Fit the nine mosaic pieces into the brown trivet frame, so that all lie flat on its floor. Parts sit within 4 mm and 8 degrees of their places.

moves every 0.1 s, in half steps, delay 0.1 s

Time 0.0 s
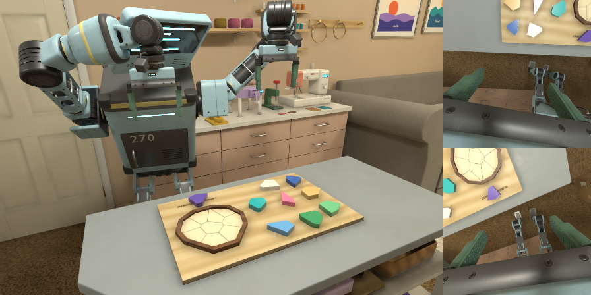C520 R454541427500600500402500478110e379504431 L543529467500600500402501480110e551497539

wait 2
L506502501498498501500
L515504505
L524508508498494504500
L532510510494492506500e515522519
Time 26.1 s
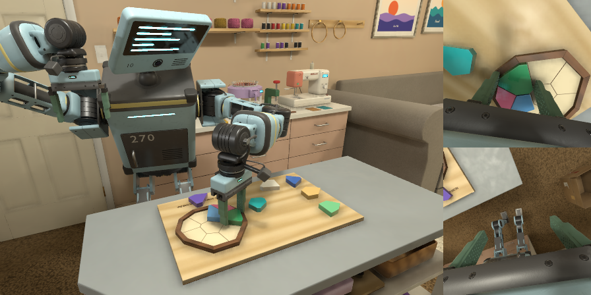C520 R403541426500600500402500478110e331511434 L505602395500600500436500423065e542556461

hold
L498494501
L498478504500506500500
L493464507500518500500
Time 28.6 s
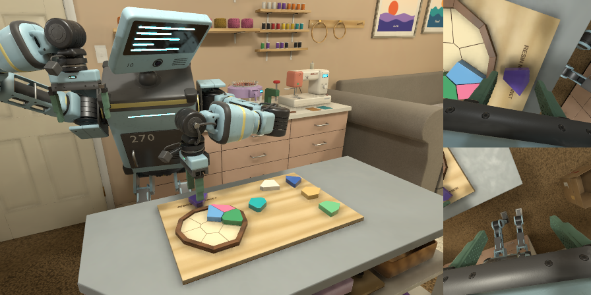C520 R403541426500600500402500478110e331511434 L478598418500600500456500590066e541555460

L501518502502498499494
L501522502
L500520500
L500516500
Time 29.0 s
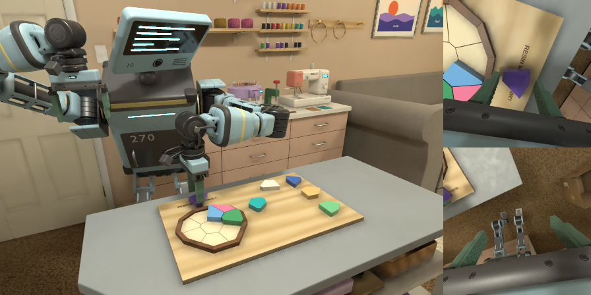C520 R403541426500600500402500478110e331511434 L478601419500600501456499590060e541557461

L500510500
L500506500
hold
hold
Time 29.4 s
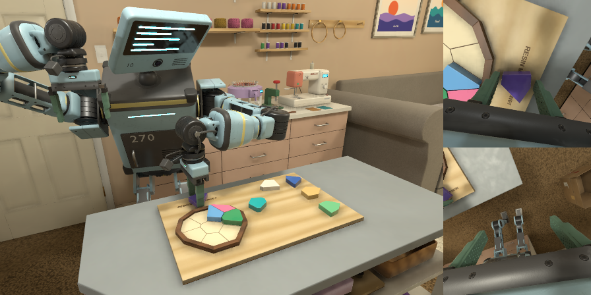C520 R403541426500600500402500478110e331511434 L478603419500600501456500590060e541558461

hold
L500500500500500500460
L500500500500500500460
L500500500500500500460
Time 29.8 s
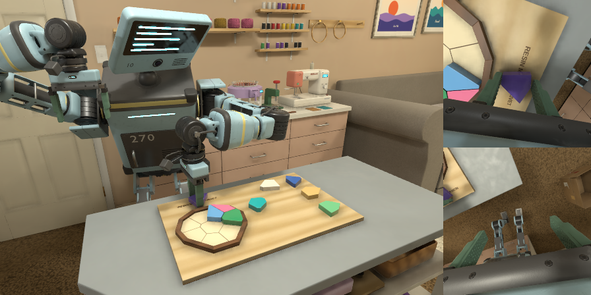C520 R403541426500600500402500478110e331511434 L478603419500600501456500590050e541558461

L500500500500500500490
L500490500500500500490
L500472500500500500490
L502456480500496500500
L506450446500486500500
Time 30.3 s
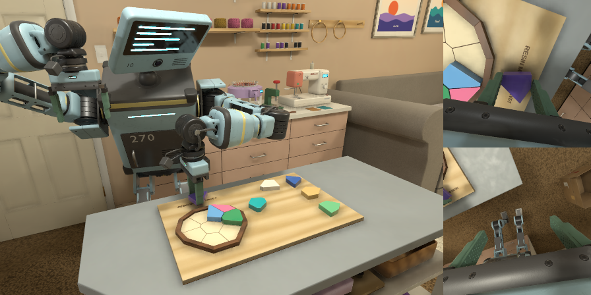C520 R403541426500600500402500478110e331511434 L479598417500600501454500589050e540555460

L509462421500478500500e469472477
L512486410500476500500e462480474
L510508425500480500500
L505522456499488498500
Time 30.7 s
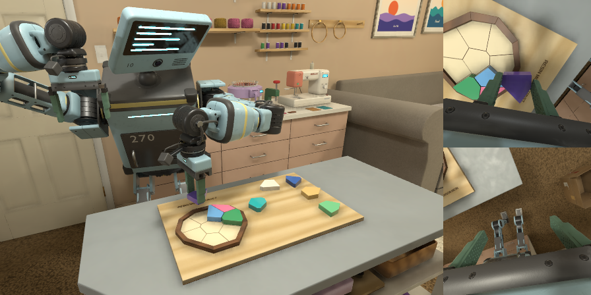C520 R403542426500600500402500478110e331512434 L481593402500600502442498581050e533551454

L503522479497494499500
hold
hold
hold
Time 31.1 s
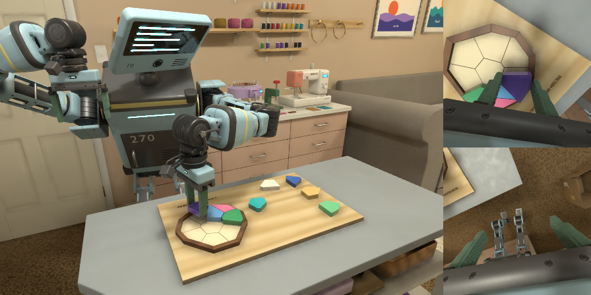C520 R403541426500600500402500478110e331511434 L481597397500600501439499579050e532553454

L500500500
L500504500
L502508499
L502510499
L500510500
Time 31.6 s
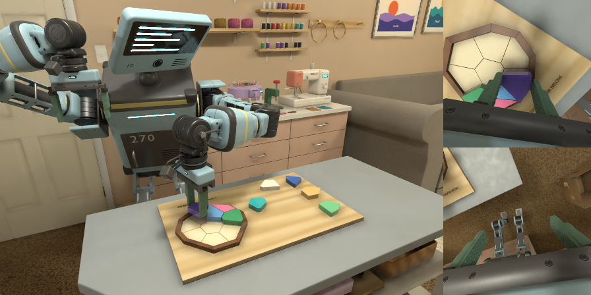C520 R403541426500600500402500478110e331511434 L482598397500600501439499579050e532554454

L501510497
L502510496
L501510497
L500510500
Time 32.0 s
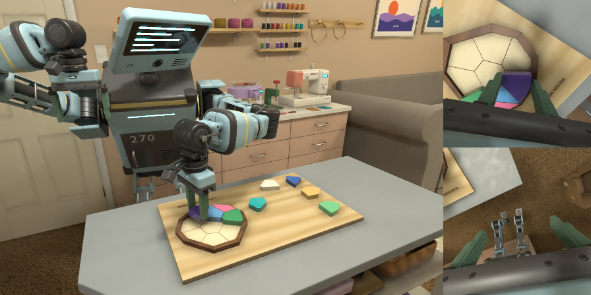C520 R403541426500600500402500478110e331511434 L482600397500600501439499579050e532555454

L499508503
L500506504
L500504504
hold
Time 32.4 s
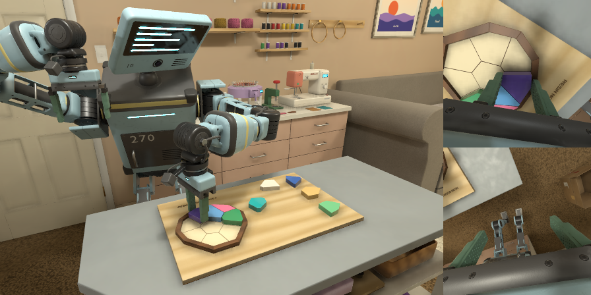C520 R403541426500600500402500478110e331511434 L482602397500600501439499579050e532556454

hold
L500502500500500500510
L500502500500500500506
L500498500
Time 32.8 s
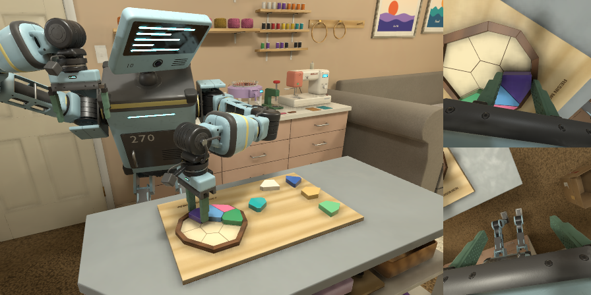C520 R403541426500600500402500478110e331511434 L482602397500600501439499579060e532556454

L504484502500498500500
L508466505500496500503
L536458520500482500500
L569460542500466500500
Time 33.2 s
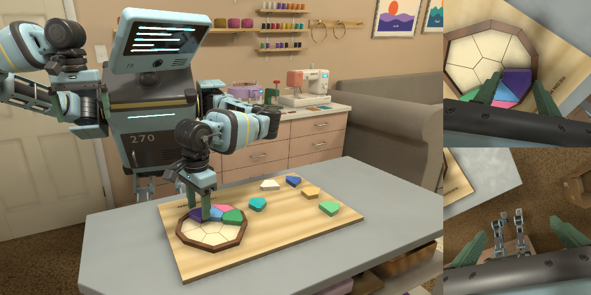C520 R403542426500600500402500478110e331511434 L485596400500600501434499575059e535553456

L593470553500458500500e577484558
L601478559502454499505e579486568
L604484560500450500500e577494577
L602492561500450500500e570500581
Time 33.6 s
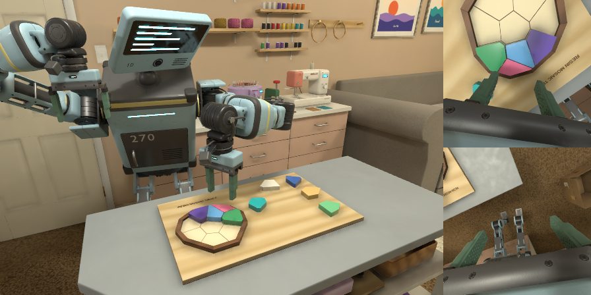C520 R403541426500600500402500478110e331511434 L503591411500600500415500552064e552551471

L605494561500450500500e565500587
L605498561502452499500e558500591
L605500561502452499500e551502591
L602504561500450500500e545500597
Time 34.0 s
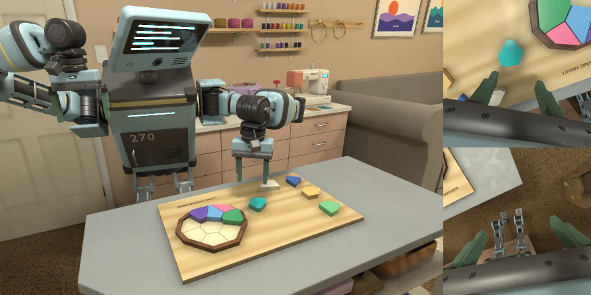C520 R403541426500600500402500478110e330511434 L526590425500600500401500517064e565551492

L602506561500450500500
L604508560500452500500
L596518555500456500500
L586522550500460500500
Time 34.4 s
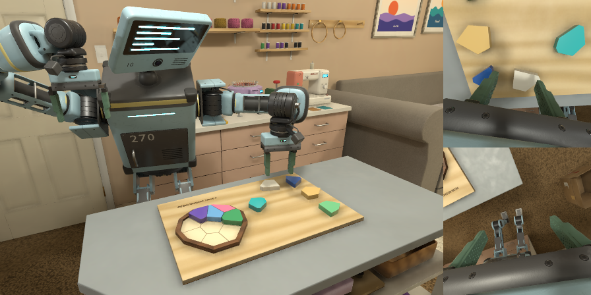C520 R403541426500600500402500478110e330511434 L548592438500600500402500480064e571551512

L561526537502472499500
L534526521502484499500
L514518508500492500500
hold
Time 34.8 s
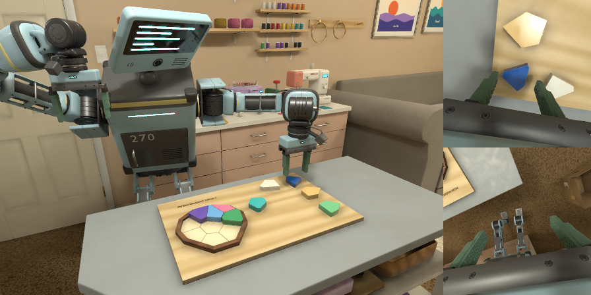C520 R403541426500600500402500478110e330511434 L559597446500600500407500462064e572552520

hold
hold
hold
L499510498
L497520499500500500494
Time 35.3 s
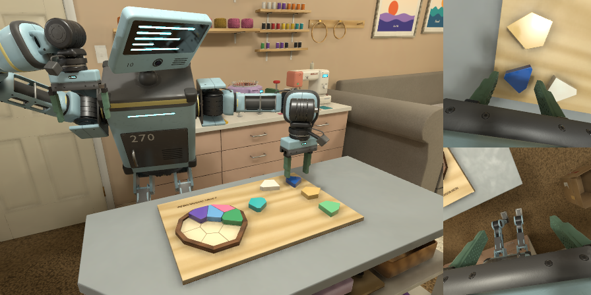C520 R403541426500600500402500478110e331511434 L559598445500600500408500462064e572552520

L498524501
L500520500
L500516500
L500510500
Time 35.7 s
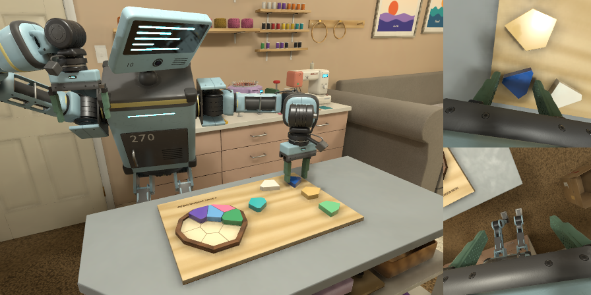C520 R403541426500600500402500478110e331511434 L559603445500600500408500462058e572553521

L500506500
hold
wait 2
L500500500500500500460
L500500500500500500460
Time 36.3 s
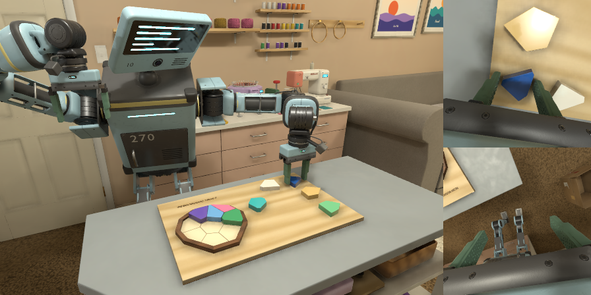C520 R403541426500600500402500478110e331511434 L559603445500600500408500462058e572553521

L500500500500500500460
L500500500500500500460
L500500500500500500490
L500500500500500500490
L500490500500500500490
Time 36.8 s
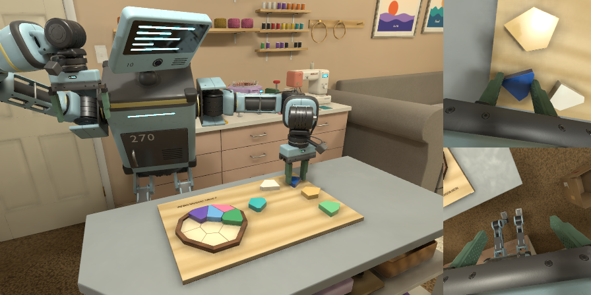C520 R403541426500600500402500478110e331511434 L559603445500600500408500462047e572553521

L500472500
L483456487500504500500
L451450467502508499500
L423456449502512499500e489490422
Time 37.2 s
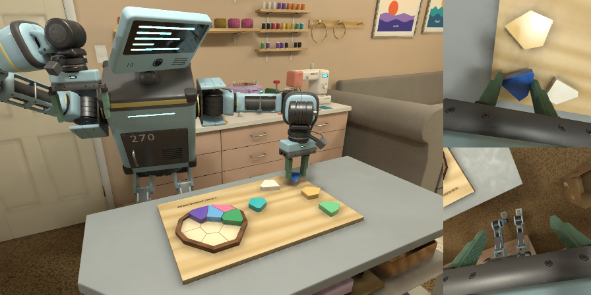C520 R404541426500600500402500478110e331511434 L556597444500600500407500463047e572552516

L409470439500514500500
L404480435500514500500
L402486434501514502500
L400490435498514501500
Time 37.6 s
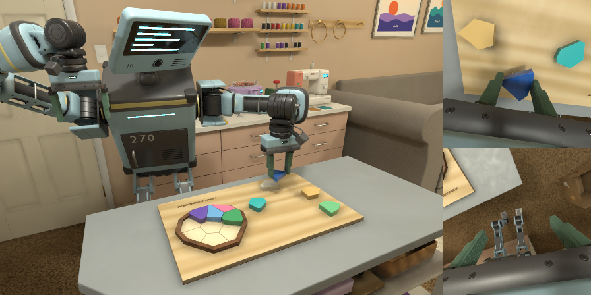C520 R403541426500600500402500478110e331511434 L537590430500600501404501473047e566551495

L402494434498514501500e454494408
L402496434500514500500e445492409
L403498436500514500500e437494412
L400502435498516501500e434496419
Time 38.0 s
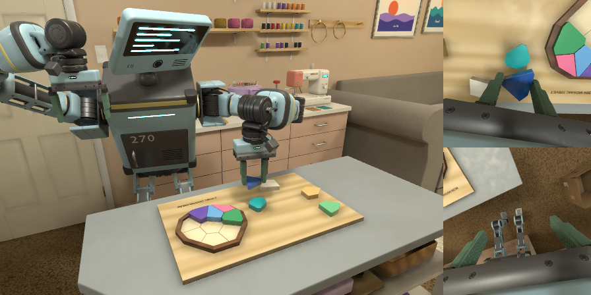C520 R403541426500600500402500478110e331511434 L516589415500600501401500484047e555550475

L403508436498516501500e426500421
L402506434498516501500e420498425
L402506434498514501500
L408516440500514500500
